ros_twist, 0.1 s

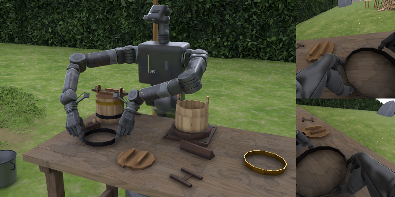R 561 -212 24, -17 38 -91, 91 41 0, 48, tips 13 4 124, 14 90 125, 6 43 74, -10 41 66, -22 40 60. L 495 -61 23, 17 -38 -91, -91 -42 1, 43, tips 12 -7 124, 14 -86 125, 6 -44 71, -10 -40 63, -21 -40 57. Base. Camera 1607 609 638, -87 -39 -31, -41 91 0

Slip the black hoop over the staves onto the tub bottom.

right_twist: {linear: {x: -0.002, y: -0.003, z: 0.070}, angular: {x: 0.00, y: 0.00, z: 0.00}}
right_gripper: {position: 0.046}
right_thumb: {thumb_x: 0.011, thumb_y: -0.002, thumb_z: -0.001}
right_index: {index_x: 0.009, index_y: 0.002, index_z: -0.002}
right_middle: {middle_x: 0.000, middle_y: 0.000, middle_z: 0.000}
right_ring: {ring_x: 0.000, ring_y: 0.000, ring_z: 0.000}
right_little: {little_x: 0.000, little_y: 0.000, little_z: 0.000}
left_twist: {linear: {x: -0.006, y: -0.002, z: 0.071}, angular: {x: 0.00, y: 0.00, z: 0.00}}
left_gripper: {position: 0.028}
left_thumb: {thumb_x: 0.000, thumb_y: 0.013, thumb_z: -0.005}
left_index: {index_x: 0.001, index_y: -0.010, index_z: -0.004}
left_middle: {middle_x: 0.000, middle_y: 0.000, middle_z: -0.010}
left_ring: {ring_x: 0.000, ring_y: 0.000, ring_z: -0.011}
left_little: {little_x: 0.000, little_y: 0.000, little_z: 0.000}
cmd_vel: {linear: {x: 0.000, y: 0.000}, angular: {z: 0.00}}
